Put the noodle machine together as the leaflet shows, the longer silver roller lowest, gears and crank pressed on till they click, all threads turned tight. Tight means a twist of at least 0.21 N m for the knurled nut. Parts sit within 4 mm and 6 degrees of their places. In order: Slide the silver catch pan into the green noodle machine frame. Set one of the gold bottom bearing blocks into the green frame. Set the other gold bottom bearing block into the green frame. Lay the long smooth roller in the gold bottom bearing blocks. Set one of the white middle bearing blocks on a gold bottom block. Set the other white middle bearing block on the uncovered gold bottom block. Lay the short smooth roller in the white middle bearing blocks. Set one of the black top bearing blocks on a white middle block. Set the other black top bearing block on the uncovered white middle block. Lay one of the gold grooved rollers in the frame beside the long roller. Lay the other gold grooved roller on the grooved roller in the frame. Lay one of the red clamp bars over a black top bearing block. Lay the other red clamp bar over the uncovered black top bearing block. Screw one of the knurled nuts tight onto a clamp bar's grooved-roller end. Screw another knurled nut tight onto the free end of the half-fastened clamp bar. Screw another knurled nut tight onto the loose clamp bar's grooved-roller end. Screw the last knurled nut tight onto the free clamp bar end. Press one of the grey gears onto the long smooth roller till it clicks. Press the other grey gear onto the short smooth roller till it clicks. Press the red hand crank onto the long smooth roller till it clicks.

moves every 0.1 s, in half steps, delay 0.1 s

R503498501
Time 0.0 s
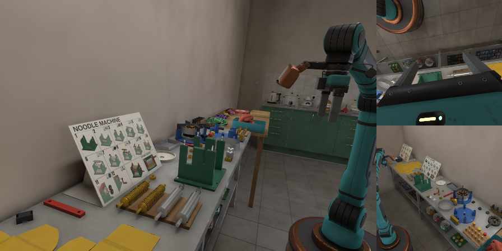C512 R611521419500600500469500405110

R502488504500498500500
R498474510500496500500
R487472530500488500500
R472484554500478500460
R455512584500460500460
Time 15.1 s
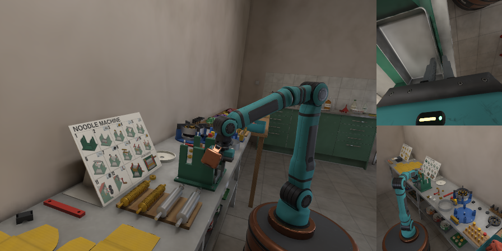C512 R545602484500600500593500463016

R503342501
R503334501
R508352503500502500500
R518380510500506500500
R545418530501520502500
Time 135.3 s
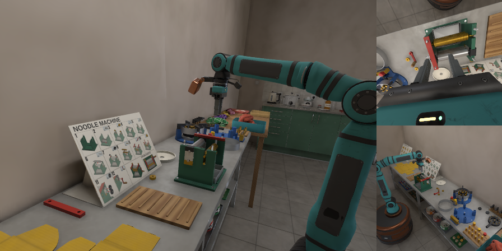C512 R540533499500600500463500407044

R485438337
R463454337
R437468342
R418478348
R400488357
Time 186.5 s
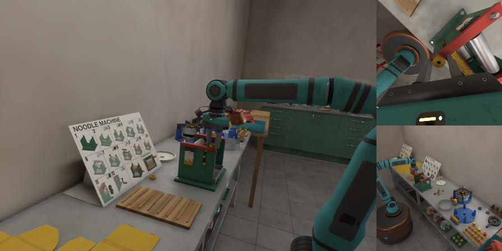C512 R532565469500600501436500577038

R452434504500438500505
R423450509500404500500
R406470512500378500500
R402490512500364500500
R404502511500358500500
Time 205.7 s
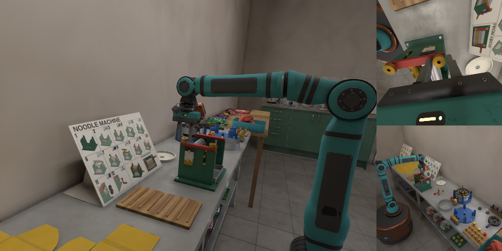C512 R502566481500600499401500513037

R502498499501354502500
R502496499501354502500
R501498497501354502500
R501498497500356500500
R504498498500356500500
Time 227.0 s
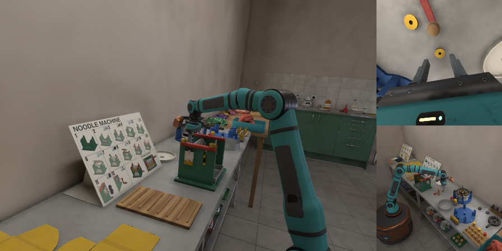C512 R515600579500600500446499416050

hold
hold
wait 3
R500494496
hold
hold
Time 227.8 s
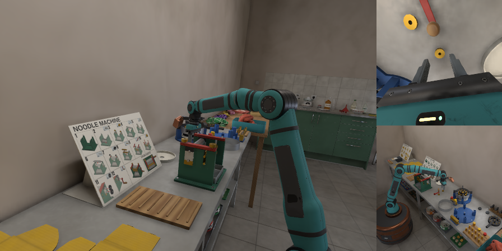C512 R515600579500600500445500416050

hold
hold
R499514498
R498530496
R498548496
R498554496
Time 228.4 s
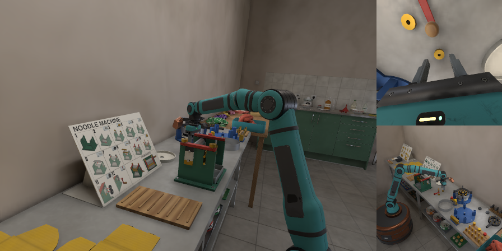C512 R515604579500600500445500416050

R501550497
R501538497
R501522497
hold
hold
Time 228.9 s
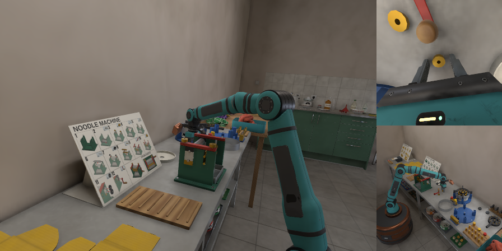C512 R515612578500600500445499416050

R501498497500500500460
R501498497500500500460
R501496497500500500460
R502496499500500500490
R502496499502500499490
R502496499502500499490
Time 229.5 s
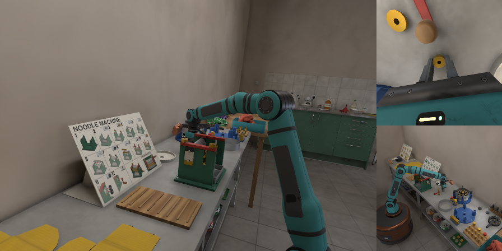C512 R515612578500600500445500416027

R501496497
hold
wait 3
R503474497500496500500
R504446494500488500500
R509404481500462500500
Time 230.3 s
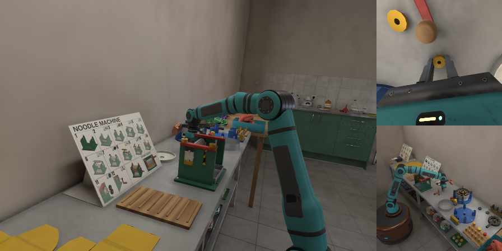C512 R515610578500600500446500416027

R517372464500434500500
R530354440500404500500
R540352423498384501500
R547364406498370501500
R552378397498364501500
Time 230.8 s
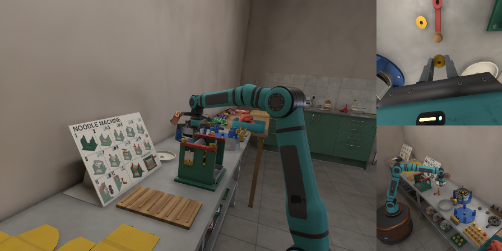C512 R520585569500600500501500400027

R555394389500360500500
R558404386500358500500
R560410380499358498500
R563414377499358498500
R566418369499360498500
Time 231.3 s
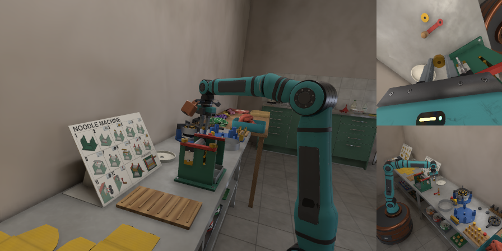C512 R531564546499600501585501448027

R569422363499364498500
R570434358499378498500
R567452366499398498500
R552482393499426498500
R538508424497452499500
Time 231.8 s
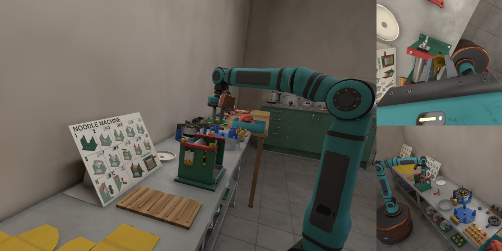C512 R545550519499600501595500532027

R522522457
R511520480
R505512491
R503504497
hold
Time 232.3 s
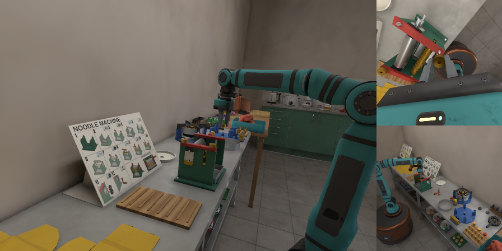C512 R548553512500600500589500546027

hold
hold
hold
hold
R502500499
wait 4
R503516497
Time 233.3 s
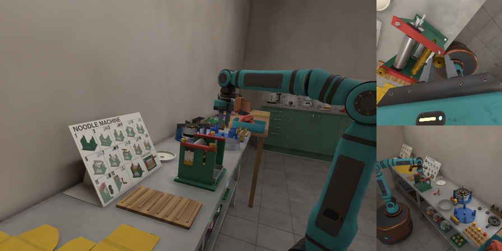C512 R549554512500600499589500546027

R503534497
R502546495
R503544497
R503536497
R502528499
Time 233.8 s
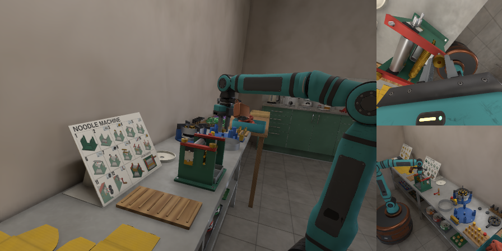C512 R549561512500600499589500546027

R501522497
R501518497
hold
hold
hold
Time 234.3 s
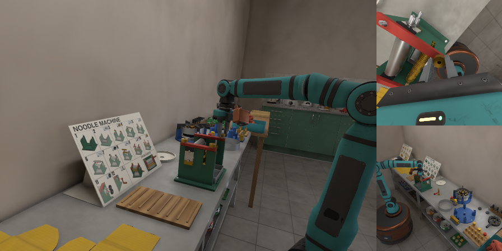C512 R549566512500600500589500546027

R502500499500544500500
R502500499500592500500
R502500499500628500500
R502500499500642500500
R500500500500646500500
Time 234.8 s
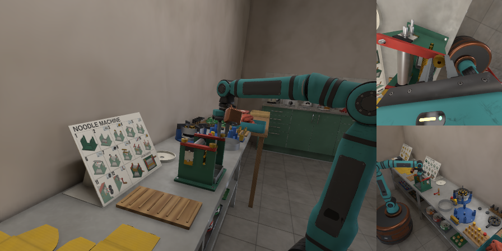C512 R549566512500600500600500499027

R502500499500646500500
R502500499500646500500
R502500499500646500500
R502500499500648500500
R502500499500648500500
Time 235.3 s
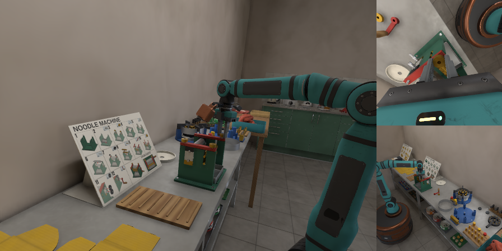C512 R548566512500600500550500413027

R502500499500648500500
R502500499500646500500
R502500499499646498500
R502500499499646498500
R504500498500646500500
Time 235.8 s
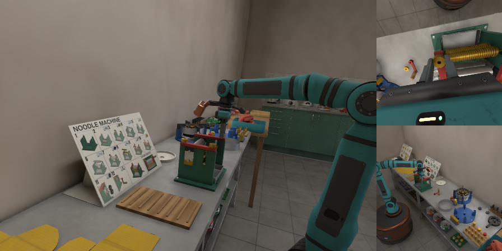C512 R548566512500600500450500414027

R504500498500646500500
R504500498500646500500
R504500498500646500500
R504500498500646500500
R504500498500646500500
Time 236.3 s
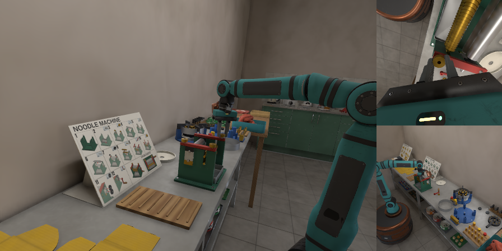C512 R549566512500600500400500500027

R504500498500648500500
R504500498500646500500
R503500497500646500500
R503500497500646500500
R501500497500646500500
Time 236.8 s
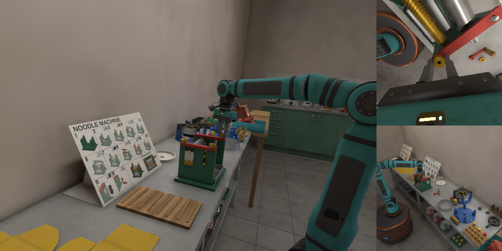C512 R549566512500600500450500586027

R501500497498646501500
R501500497498646501500
R501500497500640500500
R501500497500608500500
R502500499500568500510
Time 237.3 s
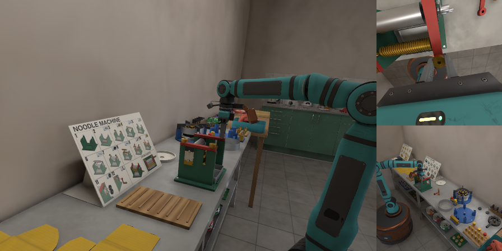C512 R549566512500600500548500588027

R502500499500534500500
hold
hold
hold
hold
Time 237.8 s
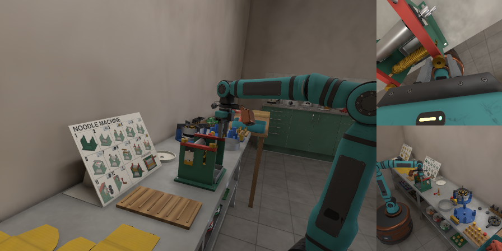C512 R549566512500600500566500575037

R501496497500452500500
R501494497500406500500
R499494498500370500500
R502494499500360500500
R502496499500356500500
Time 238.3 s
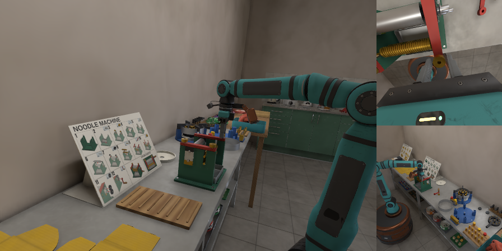C512 R549566512500600500511500599037

R502496499500356500500
R501498497501354502500
R501498497501354502500
R501498497501354502500
R502498499500356500500
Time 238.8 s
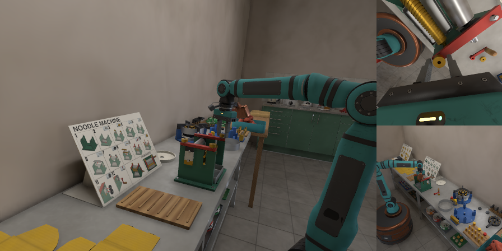C512 R549566512500600499420500560037

R502498499500356500500
R502498499501356502500
R501496497501354502500
R501496497501354502500
R501498497501354502500
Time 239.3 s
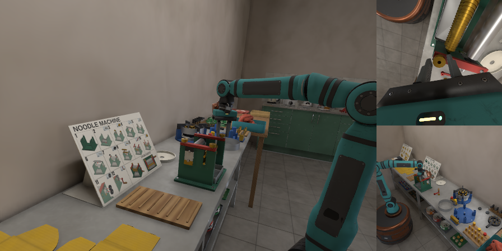C512 R549566512500600500408500461037

R502498499501356502500
R502498499501356502500
R502498499500356500500
R501498497500354500500
R501498497500354500500
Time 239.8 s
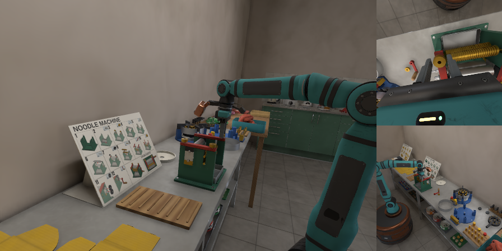C512 R549566512500600500487500401037

R503498497500354500500
R504498498498356501500
R502498499498356501500
R502498499498356501500
R501498497500354500500
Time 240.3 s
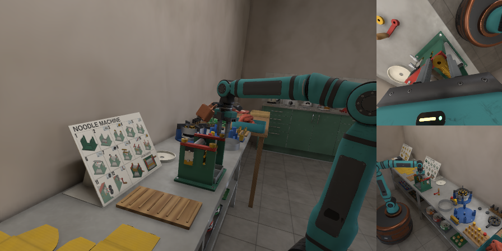C512 R549566512500600500579500439037

R501496497500354500500
R501496497500356500500
R502498499500382500500
R502498499500420500483
R502498499500458500500
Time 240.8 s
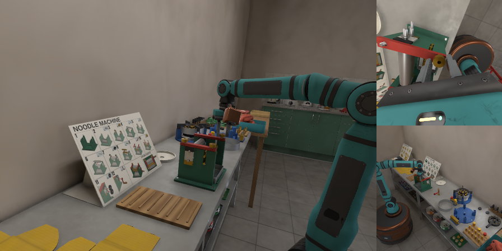C512 R549566512499600500597501525031

hold
hold
hold
R502498499502500499492
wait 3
R502498499500546500500
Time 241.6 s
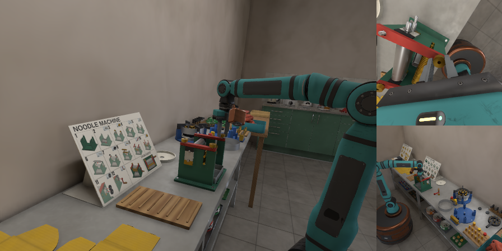C512 R549566512499600500595501533027

R502498499500594500500
R502498499500630500500
R502498499500642500500
R502498499500644500500
R502498499500644500500
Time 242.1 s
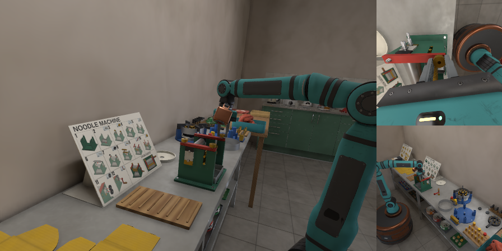C512 R549566512499600500593501463027

R502498499500646500500
R502498499500646500500
R502498499500646500500
R502498499500646500500
R502498499500646500500
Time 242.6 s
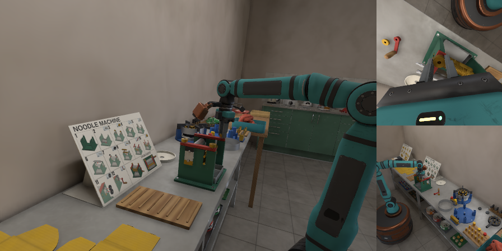C512 R549566512500600500514500401027

R502498499500644500500
R502498499500644500500
R502498499500644500500
R502498499500646500500
R502498499500646500500
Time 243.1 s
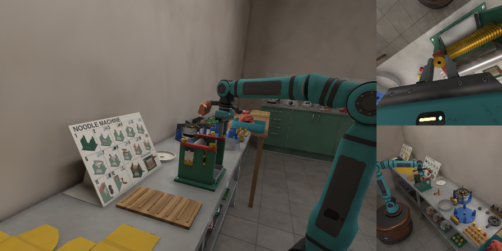C512 R549566512500600500422500437027

R502498499500646500500
R502498499500646500500
R502498499500646500500
R502498499500646500500
R502498499500646500500
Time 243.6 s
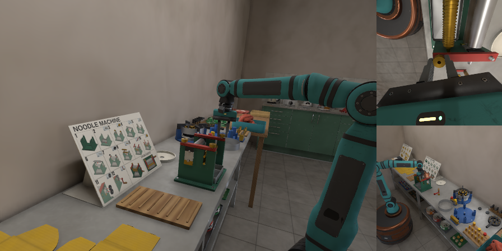C512 R549566512500600500407500536027

R502498499500644500500
R502498499500644500500
R502498499500644500500
R502498499500646500500
R502498499500646500500
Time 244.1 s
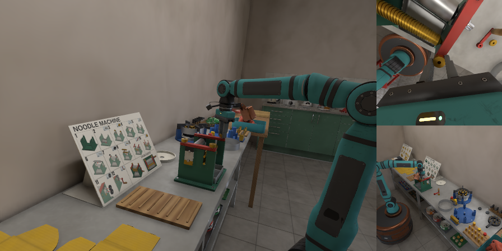C512 R549566512500600500484500599027

R502498499500644500500
R502498499500618500500
R502498499500580500510
R502498499500542500500
R502498499500518500500
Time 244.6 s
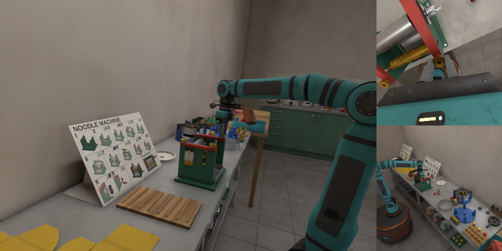C512 R549566512500600500563500578037

hold
hold
hold
R501498497500454500500
R501498497500408500500
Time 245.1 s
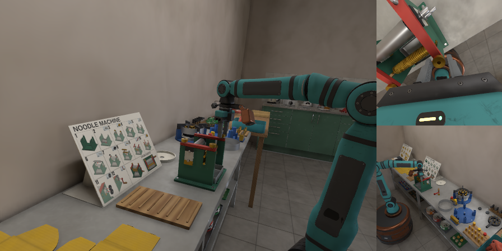C512 R549566512500600500566500575037

R501498497500370500500
R501498497500358500500
R501498497500356500500
R502498499500354500500
R502498499501354502500
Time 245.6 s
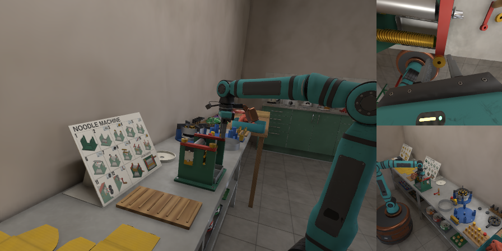C512 R549566512500600499481501598037

R502498499501354502500
R503496497503356501500
R503496497503356501500
R501498497503356501500
R502498499500354500500
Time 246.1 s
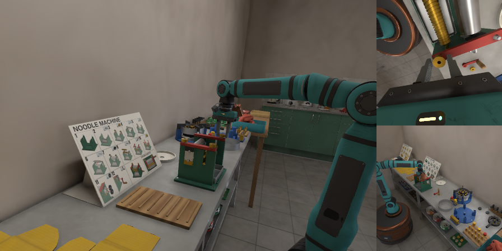C512 R549566512500600500406500534037

R502498499500354500500
R502498499500354500500
R501498497501356502500
R501498497501356502500
R501498497501356502500
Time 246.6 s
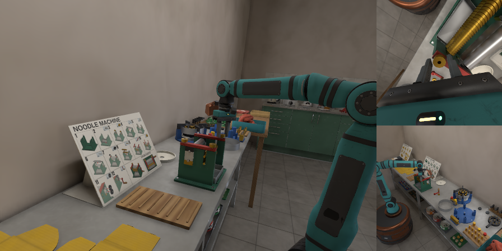C512 R549566512500600500424501435037

R502498499500354500500
R502498499500354500500
R502498499498354501500
R501496497498356501500
R501496497500356500500
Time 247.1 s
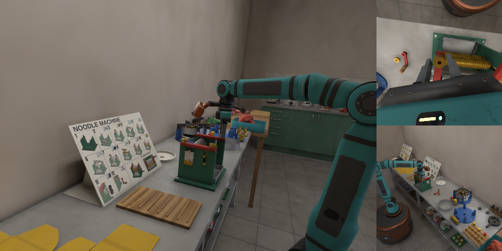C512 R549566512500600500518500402037

R501498497500356500500
R502498499500354500500
R502498499500354500500
R502498499500354500500
R501498497500356500500
